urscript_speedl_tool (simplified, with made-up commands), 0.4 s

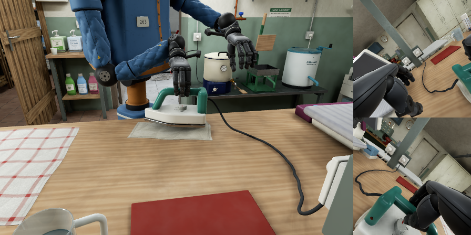R 29 257 770, 3 94 -34, 8 -34 -94, 17, tips 17 22 124, 24 56 125, 6 54 125, -13 54 121. L 229 181 844, 8 94 -33, -24 34 91, 57, tips 17 -10 123, 27 -83 125, 6 -84 124, -16 -84 121. Camera 399, 0 42 91, 100 0 0

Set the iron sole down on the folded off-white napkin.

right: speedl(in_tool([0.001, -0.021, 0.053, -0.01, 0.00, 0.01]), a=5)
right: rq_move(251)
right: set_thumb([0.000, 0.000, 0.000])
right: set_index([0.000, 0.000, 0.000])
right: set_middle([0.000, 0.000, 0.000])
right: set_ring([0.000, 0.000, 0.000])
left: speedl(in_tool([0.000, -0.001, 0.001, 0.00, 0.00, 0.00]), a=5)
left: rq_move(103)
left: set_thumb([0.000, 0.000, 0.000])
left: set_index([0.000, 0.000, 0.000])
left: set_middle([0.000, 0.000, 0.000])
left: set_ring([0.000, 0.000, 0.000])
